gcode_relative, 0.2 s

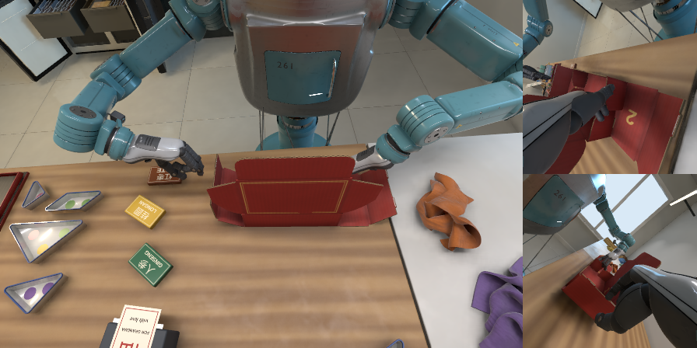R 509 -235 141, 6 32 -95, -7 95 31, 17, tips 15 24 124, 16 68 125, 6 44 74. L 495 146 59, 40 14 -91, 20 95 23, 0, tips 64 -96 80, 23 -80 105, 5 -84 111. Base. Camera 808 -10 633, -52 -11 -84, -10 99 -7

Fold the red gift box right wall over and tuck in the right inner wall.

T1 G91 G1 X1.2 Y-10.5 Z-11.1 A3.5 B0.6 C0.4 S6.7
T1 M100 (thumb) -0.1 -2.2 0.5
T1 M100 (index) -0.2 2.1 0.8
T1 M100 (middle) 1.2 -0.2 -0.4
